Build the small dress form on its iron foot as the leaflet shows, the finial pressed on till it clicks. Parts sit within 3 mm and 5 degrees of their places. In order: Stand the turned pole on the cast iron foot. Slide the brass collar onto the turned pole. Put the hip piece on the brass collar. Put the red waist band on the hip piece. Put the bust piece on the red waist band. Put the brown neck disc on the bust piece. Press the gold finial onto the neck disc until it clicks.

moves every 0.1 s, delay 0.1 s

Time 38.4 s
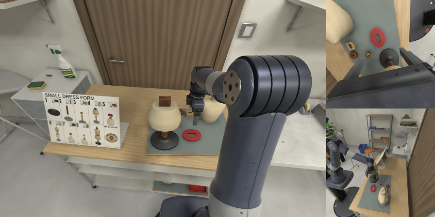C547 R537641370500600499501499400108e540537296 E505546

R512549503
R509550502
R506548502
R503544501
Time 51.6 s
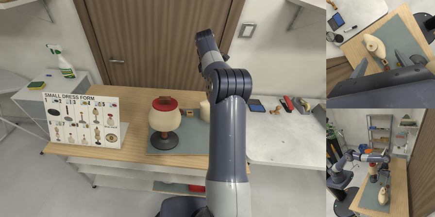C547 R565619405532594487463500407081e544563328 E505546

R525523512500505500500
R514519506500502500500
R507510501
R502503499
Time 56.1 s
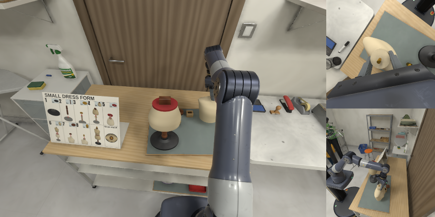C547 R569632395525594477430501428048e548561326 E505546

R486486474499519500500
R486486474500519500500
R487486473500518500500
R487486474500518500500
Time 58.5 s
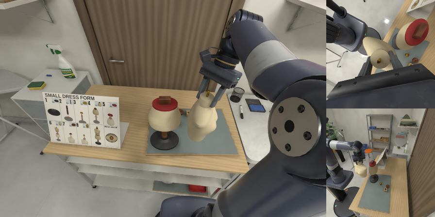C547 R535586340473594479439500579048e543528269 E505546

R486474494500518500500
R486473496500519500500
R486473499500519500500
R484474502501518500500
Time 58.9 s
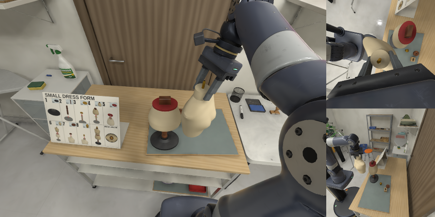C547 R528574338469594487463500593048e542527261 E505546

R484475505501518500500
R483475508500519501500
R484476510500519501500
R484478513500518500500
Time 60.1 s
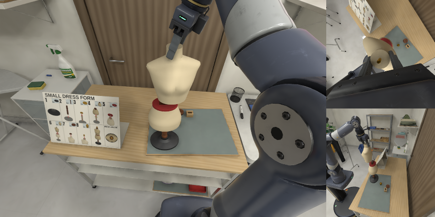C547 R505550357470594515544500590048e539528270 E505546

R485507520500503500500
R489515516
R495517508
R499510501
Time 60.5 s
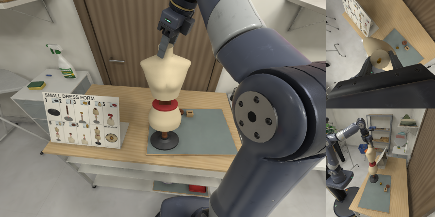C547 R499555364471594517548499587048e536530277 E505546

R501502499
hold
hold
R501499499
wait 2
R502499499
hold
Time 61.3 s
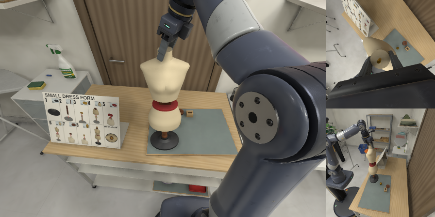C547 R499557365471594517548499588048e536530277 E505546

hold
hold
R501500499
R502502499499500501500
R503503499
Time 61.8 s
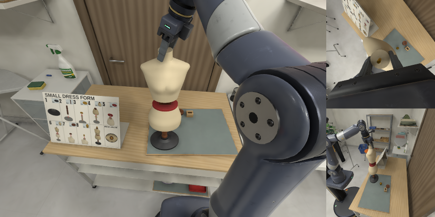C547 R499558365471594517548500588048e536530277 E505546

R502504499
R501504499
R501504499
R502504499
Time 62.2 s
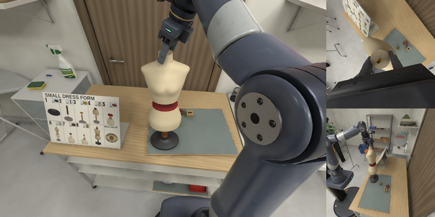C547 R500560365470594516548500588048e537530276 E505546

R501504498
R501504498
R501504499
R501504499
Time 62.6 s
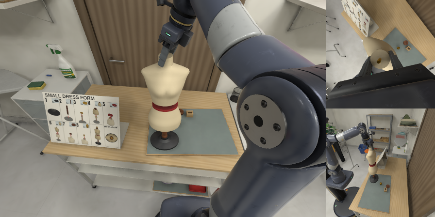C547 R500562364470594516548500588048e537529275 E505546

R501505499
R501505499
R501504499
R501504499
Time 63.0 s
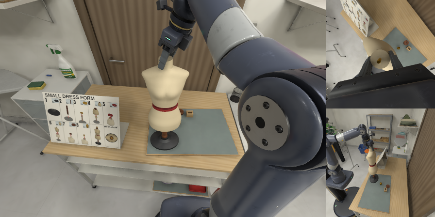C547 R500565365470594516548500588048e537529274 E505546

R501504499
R501504499
R501504499
R501504499
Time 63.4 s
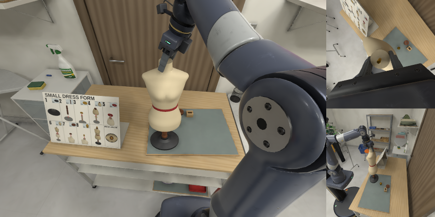C547 R500567365470594516548500588048e537529274 E505546

R501506499
R501499500
hold
hold
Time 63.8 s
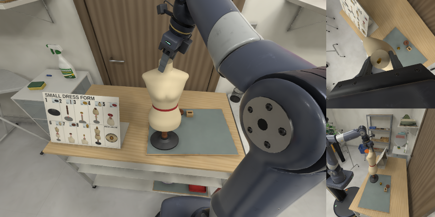C547 R500567365470594516548500588048e537529274 E505546

R501499498
hold
hold
R500500499500500500518
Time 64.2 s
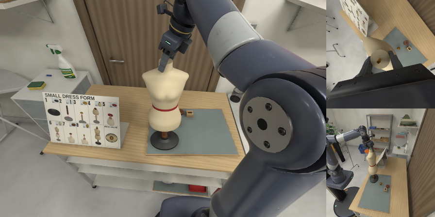C547 R500567365470594516548500588048e537529274 E505546

hold
hold
R501499499
hold
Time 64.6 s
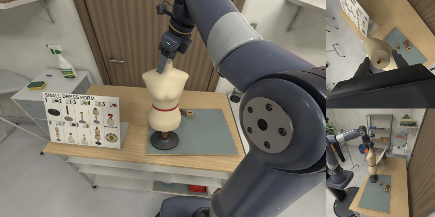C547 R500567365470594516548500588066e537529274 E505546

hold
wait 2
R503490498
R504479497
R506468497
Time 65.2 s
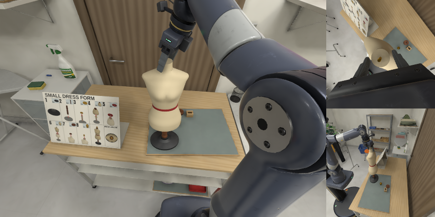C547 R500564364470594516548500588066e537529274 E505546

R508463497
R511469500
R516479504499501500503
R527492513
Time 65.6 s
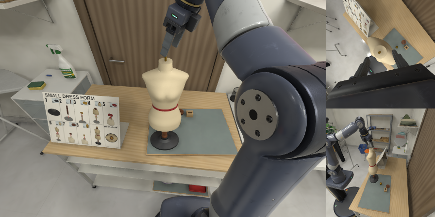C547 R504551364470594516548500587066e537530278 E505546

R537504521
R539515525
R537523526501501500500
R533530526
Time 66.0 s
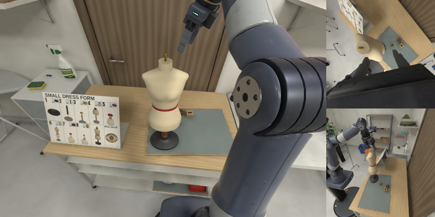C547 R519554374470594516549501587069e540532285 E505546

R529535526500501500503
R523539525
R518542524
R513545522
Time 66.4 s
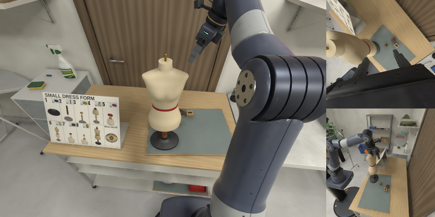C547 R530570385470594516550501587072e543535292 E505546

R510546521501501500503
R506547520
R504547519
R502547518500501500500
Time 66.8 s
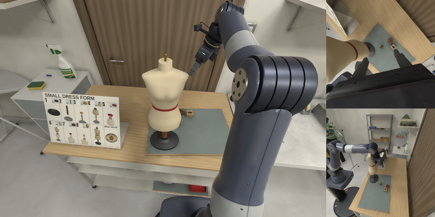C547 R533591395470594517551501586075e545538299 E505546

R501549518500501500503
R500549517501501500500
R499548517
R498548516
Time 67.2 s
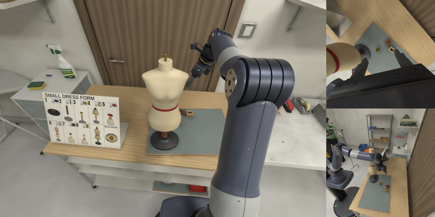C547 R533615404470594517552501586078e546545310 E505546

R497549516500501500500
R496548515
R496549514
R496549513501501500500
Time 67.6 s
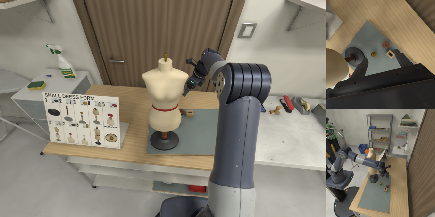C547 R532634410470594517552501585078e545552317 E505546

R496549513
R496550512
R496549511500501500500
R496548508
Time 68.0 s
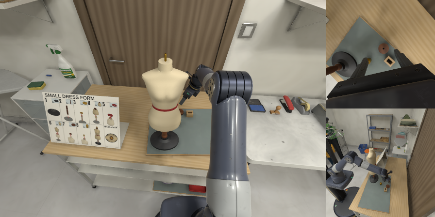C547 R530657416470594517553501585078e545562327 E505546

R496546506
R496537504
R497526502
R499512500
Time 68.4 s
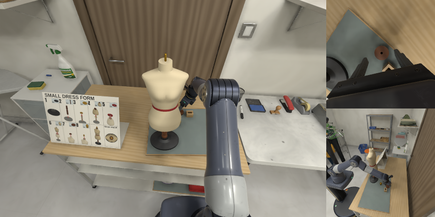C547 R528675418471594517554501584078e544574335 E505546

hold
hold
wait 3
R500498500
hold
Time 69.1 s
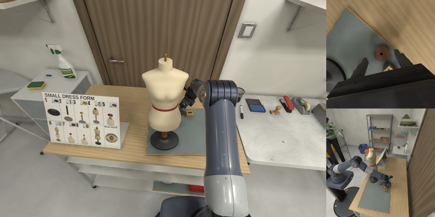C547 R528677418471594518554501584078e544576336 E505546

R500499499
hold
hold
R500505499501500499500
R499512500
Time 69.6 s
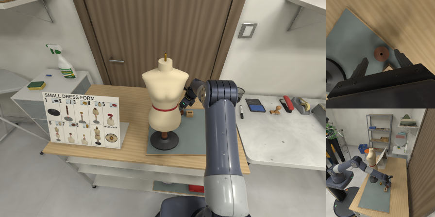C547 R527677418471594518554501584078e544576336 E505546

R498516500
R498516501
R498514501
R498511500
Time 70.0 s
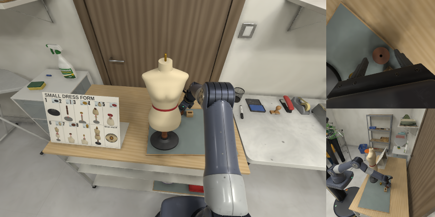C547 R527683419471594518554500584078e543579338 E505546

R499505499
R500501499
hold
R500499499501500500460
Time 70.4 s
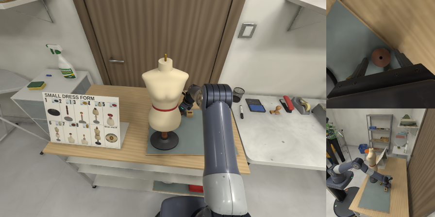C547 R526687419471594518554500584078e543582339 E505546

R500499499501500500460
R501499499500500500460
R501499500500500500460
R501499500500500500460
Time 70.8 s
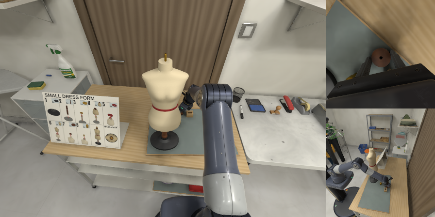C547 R526687419472594519554499584053e543581339 E505546

R500499499500500500490
R500499499500500500490
R500499499500500500490
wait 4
R501488499
